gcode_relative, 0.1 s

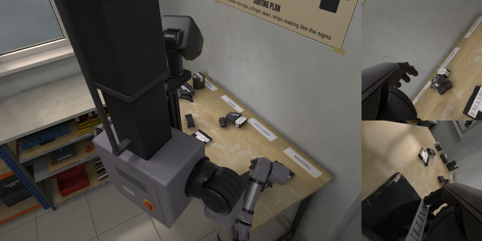R 425 -212 80, 34 -10 -94, 40 92 5, 96, tips 15 -13 123, 26 107 124, 5 104 126, -16 101 122, -38 95 107. L 498 309 225, 31 -3 -95, -74 61 -26, 96, tips 15 33 110, 28 -126 111, 5 -126 112, -18 -126 108, -43 -117 91. Base. Camera -313 -414 1075, 56 50 -66, 60 -79 -9

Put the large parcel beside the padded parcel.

T1 G91 G1 X0.0 Y0.1 Z-1.0 A-0.1 B0.1 C-0.2 S88.1
